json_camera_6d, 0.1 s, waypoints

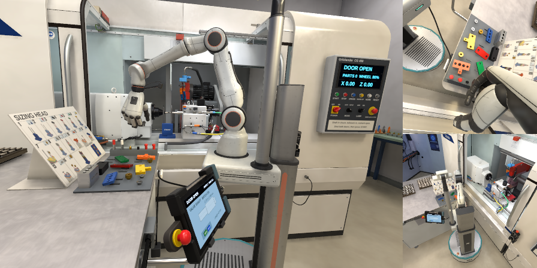R -334 -49 1100, -4 65 76, -19 74 -65, 28, tips 29 8 177, 28 54 158, 9 62 105, -14 58 95, -30 54 88. Base. Camera 1273, 4 -98 -20
{"arm": {"position": [-0.334, -0.049, 1.100], "rotation": [0.980, 0.175, -0.095, -0.195, 0.738, -0.646], "gripper": 0.028, "thumb": [0.029, 0.008, 0.177], "index": [0.028, 0.054, 0.158], "middle": [0.009, 0.062, 0.105], "ring": [-0.014, 0.058, 0.095], "little": [-0.030, 0.054, 0.088]}, "base": [0.000, 0.000, 0.000]}

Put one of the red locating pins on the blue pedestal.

{"arm": {"position": [-0.313, -0.025, 1.084], "rotation": [0.988, 0.095, -0.121, -0.153, 0.685, -0.712], "gripper": 0.028, "thumb": [0.029, 0.008, 0.177], "index": [0.028, 0.054, 0.158], "middle": [0.009, 0.061, 0.105], "ring": [-0.014, 0.058, 0.095], "little": [-0.030, 0.054, 0.088]}, "base": [0.000, 0.000, -0.001]}
